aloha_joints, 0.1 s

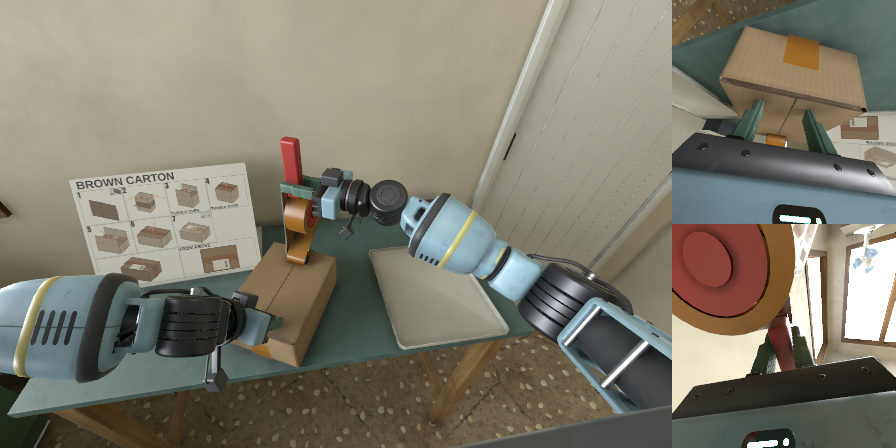R joints 69 26 -60 81 122 -19 -63, 620 8 311, 48 88 0, -88 48 -3, 22. L joints 96 38 -112 122 37 -57 76, 435 86 120, 51 -29 -81, 48 88 -1, 56. Torso joints 506. Base. Head -9 40. Camera 111 -13 621, 76 -11 -64, -15 -99 0
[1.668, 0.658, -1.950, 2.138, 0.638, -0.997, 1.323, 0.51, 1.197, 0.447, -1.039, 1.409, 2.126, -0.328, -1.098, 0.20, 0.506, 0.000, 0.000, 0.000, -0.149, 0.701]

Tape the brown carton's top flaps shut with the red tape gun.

[1.672, 0.668, -1.955, 2.128, 0.654, -0.963, 1.297, 0.51, 1.211, 0.475, -1.107, 1.481, 2.103, -0.256, -1.043, 0.00, 0.506, 0.000, 0.000, 0.000, -0.148, 0.701]
